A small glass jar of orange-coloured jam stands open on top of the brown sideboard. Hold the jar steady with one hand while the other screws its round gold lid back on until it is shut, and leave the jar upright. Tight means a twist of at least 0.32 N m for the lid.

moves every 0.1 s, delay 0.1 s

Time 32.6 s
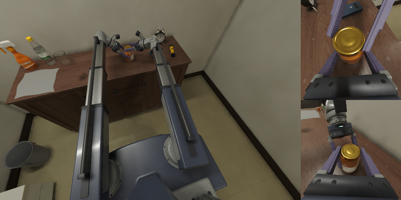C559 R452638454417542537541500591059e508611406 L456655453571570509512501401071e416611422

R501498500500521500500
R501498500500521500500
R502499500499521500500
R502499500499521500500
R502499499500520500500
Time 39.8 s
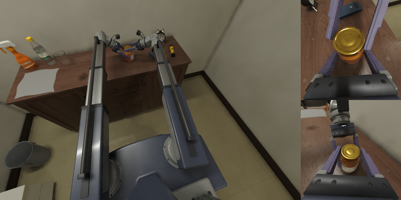C559 R452638454414542528531499595060e510611413 L456655453571570509513500401071e416611423

R501499500499521500500
R501499500499521500500
R502499500499520500500
R502499500499520500500
R502499500499521500500
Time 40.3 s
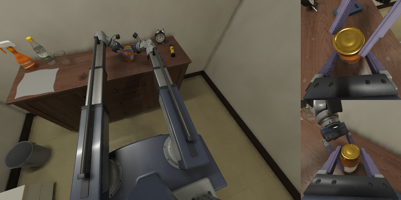C559 R452638454429542556562499578060e503611396 L456655453571570509513500401071e416611423

R502499500499521500500
R502499499499520500500
R501499499499517500500
R501499499500514500500
R501499499499511500500
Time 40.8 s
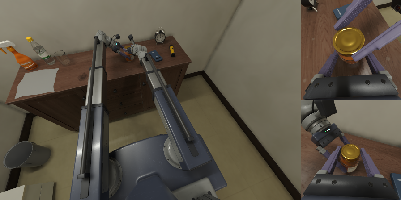C559 R453638455451542577584500554060e493611384 L456655453571570509513501401071e416611422

R501499499500509501500
hold
hold
hold
R500499498500500500511
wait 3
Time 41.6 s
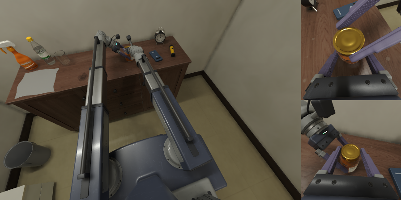C559 R453638455459542581589500545060e488611381 L456655453571570509513501401071e416611422

hold
hold
R500499500500499500500
R500499500500493500500
R500500499499486500500
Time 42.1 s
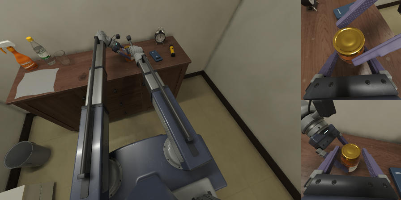C559 R453638454459542581589500546071e488611381 L456655453571570509513500401071e416611423

R499500499499477500500
R498498498500471500500
R498497498501468500500
R498497497501466501500
R498497497501465501500
